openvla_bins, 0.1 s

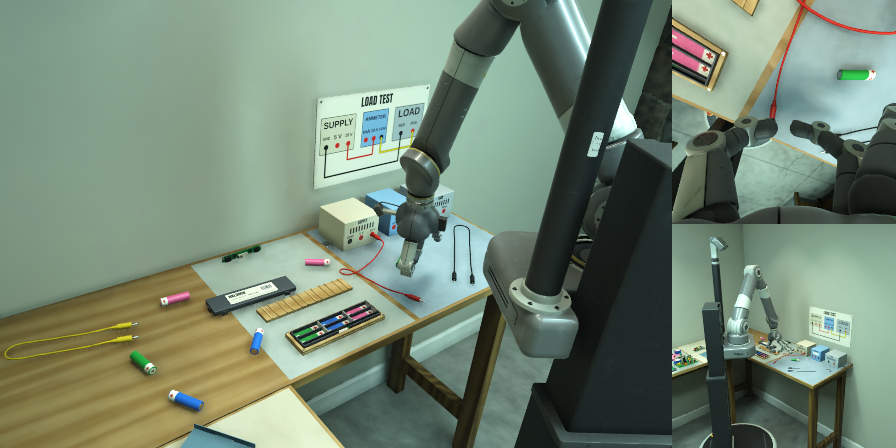R 181 100 1259, -2 83 55, 39 -50 77, 14, tips 0 -20 158, 30 125 157, 0 18 160, -30 125 157. Base. Camera 753, 6 -88 -47

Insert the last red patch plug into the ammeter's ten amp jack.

128 133 128 128 135 131 24 128 128 128 128 128 128 128 128 128 128 128 128 128 128 128
